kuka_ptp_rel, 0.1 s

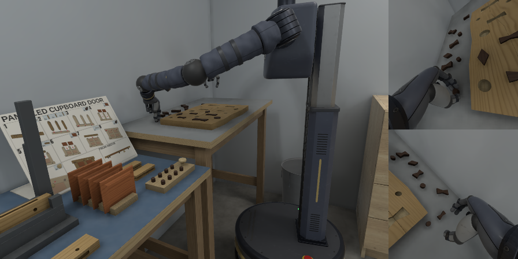R joints 83 88 -94 121 59 -51 44, 470 -386 972, 0 0 -100, 100 0 0, 50, tips 15 14 124, 23 80 125, 6 79 125, -10 40 66, -21 39 60. L joints 64 18 -69 49 98 -59 -60, 657 69 859, 2 -6 -100, -25 97 -6, 12, tips 15 -32 125, 24 -59 126, 6 -60 126, -10 -40 66, -21 -39 60. Torso joints 724. Base. Camera 92 1173 1133, 30 -91 -27, -95 -30 -5

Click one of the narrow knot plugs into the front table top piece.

L: GRIP(0.0)
L: SET_thumb({thumb_x 0.0, thumb_y -5.4, thumb_z -0.6})
L: SET_index({index_x -0.9, index_y 1.6, index_z -0.5})
L: SET_middle({middle_x 0.0, middle_y 2.6, middle_z -0.6})
L: SET_ring({ring_x 0.1, ring_y 0.2, ring_z -1.2})
